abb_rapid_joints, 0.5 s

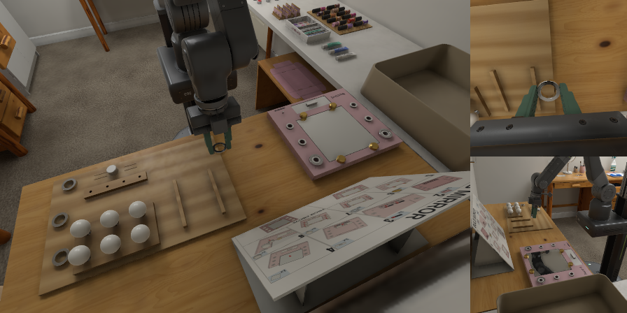R joints -1 37 102 -1 34 3, 509 -57 113, 12 -1 -99, 1 100 -1, 36. Torso joints 464. Base. Camera 858 -136 553, -56 19 -81, 36 93 -3
MoveAbsJ [-1.4,36.9,101.8,-1.2,34.2,3.0], vmax, fine, tool0;
g_MoveTo 35.8;
Set_torso [464.0];
Set_base [0.0,0.0,0.0];

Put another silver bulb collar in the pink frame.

MoveAbsJ [-20.8,37.0,103.3,-7.1,30.5,26.8], vmax, fine, tool0;
g_MoveTo 26.1;
Set_base [0.1,-0.2,0.0];
